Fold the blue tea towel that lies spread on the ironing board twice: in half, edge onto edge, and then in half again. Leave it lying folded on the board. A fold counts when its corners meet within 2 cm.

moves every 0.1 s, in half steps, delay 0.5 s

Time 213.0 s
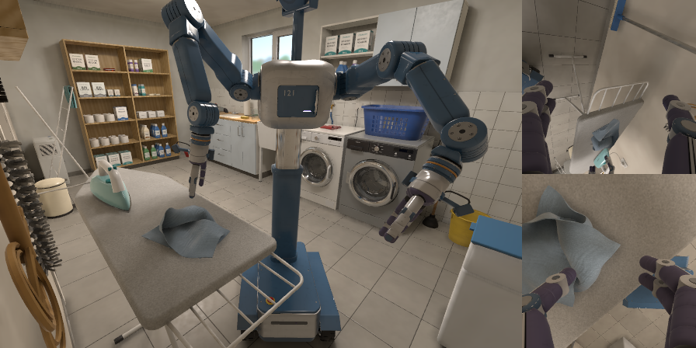C520 R444571435481598498492501600075t500451646i512543647m488544647e431445479 L565565358443579480456450425126t500575645i512426647m488426647e596475444

hold
R494504513497506501500t500512501i500488500m500488500
R496510509488518499500i500488500m500488500
R496514509481526499500t500512501i500488500m500488500
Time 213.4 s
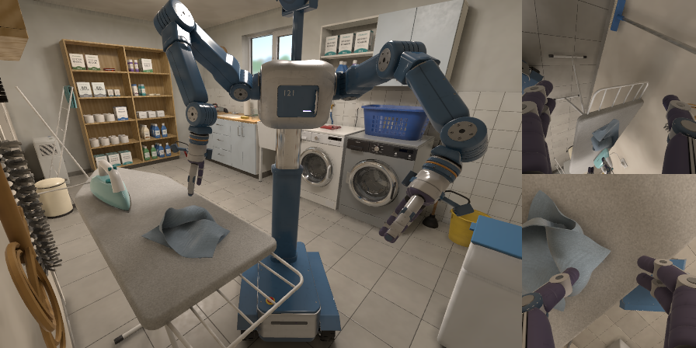C520 R443571436480598499492500600070t500455645i512542647m488542647e430445479 L566565358443579480456450425126t500575645i512426647m488426647e596475444

R493516510479530498500t500504500i500497500m500498500
R492518512479530498500t500507498i500494499m500494499
R493518510479528498500t500505500i500495500m500495500
R494520505480528501500i500495500
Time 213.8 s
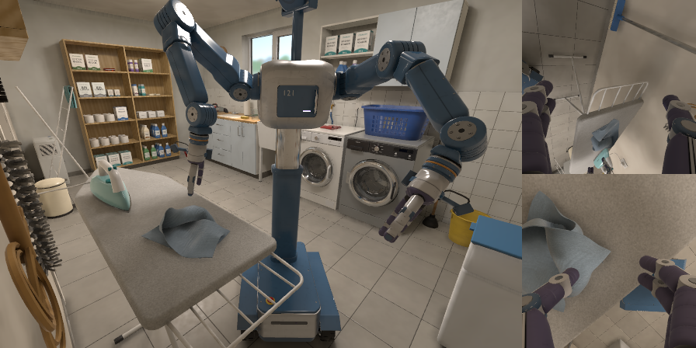C520 R443572437480598497495502600063t500460646i512539647m488539647e430446479 L565565358443579480456450425126t500575645i512426647m488426647e596475444

R493522500480530501500t500505499i500496499m500496499
R490528493480530501500t500514496i500489497m500489497
R486532488482526502500t500501500i500499500m500499500
R486532485484520502500t500497501
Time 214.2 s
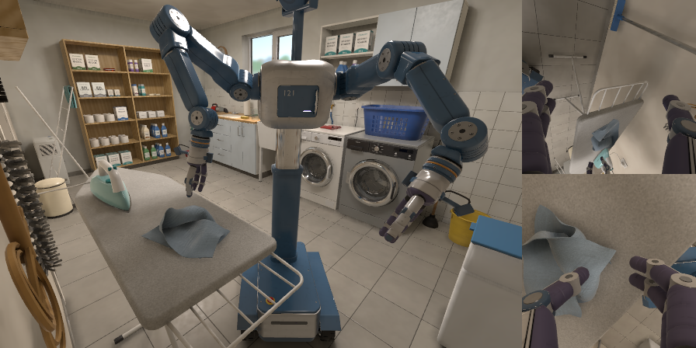C520 R443575436480597486516517597045t500469645i512531646m488531647e424450481 L565565358443579480456450425126t500575645i512426647m488426647e596475444

R486528485
R485522487t500496501
R485518487
R488512492
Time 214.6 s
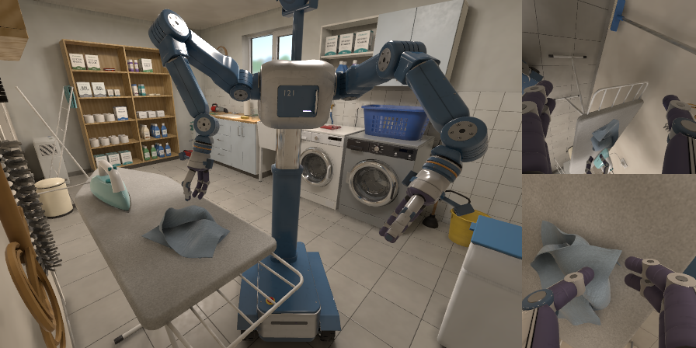C520 R442581433476594477535531589027t500479644i512523645m488523645e428454474 L566565358443579480456450425126t500575645i512426647m488426647e596475444

hold
R495502507
hold
hold
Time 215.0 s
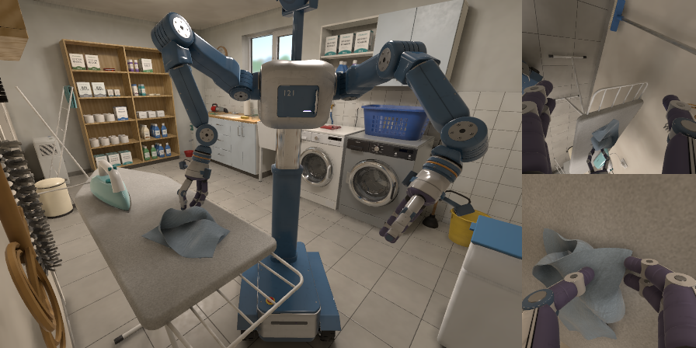C520 R440587429474593474540535585036t500473645i512526646m488526647e432457468 L566565358443579480456450425126t500575645i512426647m488426647e596475444

hold
hold
R493498510
hold
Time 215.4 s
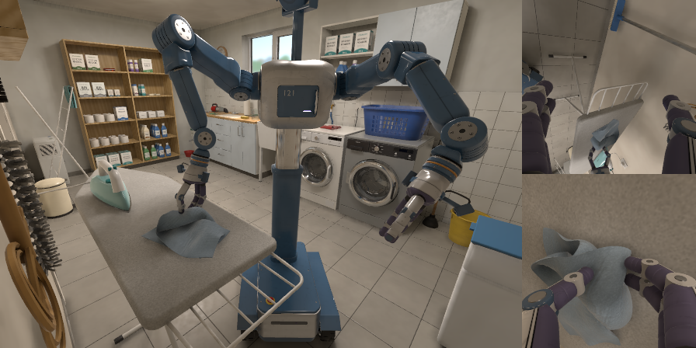C520 R439588427474593473540535585036t500473646i512526646m488526647e432457467 L566565358443579480456450425126t500575645i512426647m488426647e596475444

hold
R496500509
hold
hold
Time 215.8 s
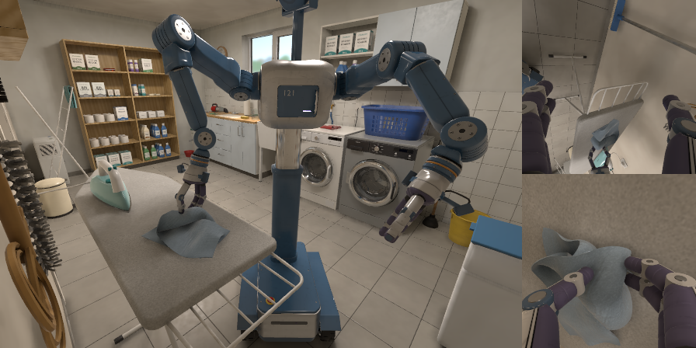C520 R439588427474593473540535585036t500473646i512526646m488526647e432457468 L566565358443579480456450425126t500575645i512426647m488426647e596475444

R496502509496500499500
R497504512489498498500
R495504511488498497500
R493504510491498496500
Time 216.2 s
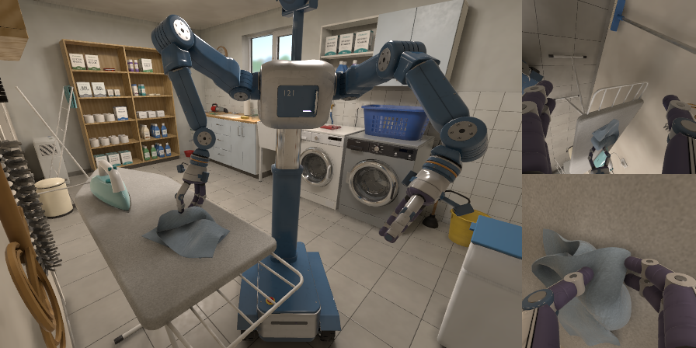C520 R439588428474593473540535585036t500473646i512526646m488526647e432457468 L566565358443579480456450425126t500575645i512426647m488426647e596475444

hold
hold
hold
hold
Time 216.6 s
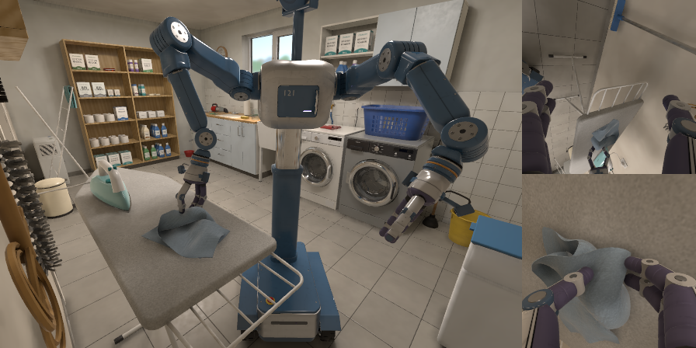C520 R439589428476592468540539583036t500473646i512526646m488526647e427460470 L566565358443579480456450425126t500575645i512426647m488426647e596475444

hold
Rt500513500i500492501m500491501
Rt500516498m500492501
Rt500517497i500492501m500491501
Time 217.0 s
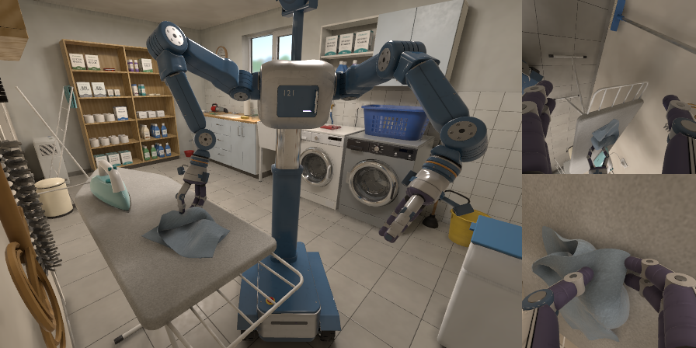C520 R439589428477591466540540582036t500473646i512526646m488526647e425461471 L566565358443579480456450425126t500575645i512426647m488426647e596475444

Rt500517496i500490500m500490500
Rt500514496i500490499m500490499
hold
hold
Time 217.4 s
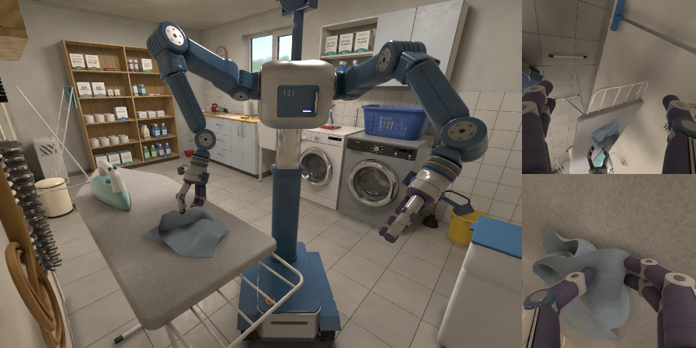C520 R439589428478591466540541582023t500481646i512522647m488521647e425461471 L565565358443579480456450425126t500575645i512426647m488426647e596475444

hold
hold
hold
hold
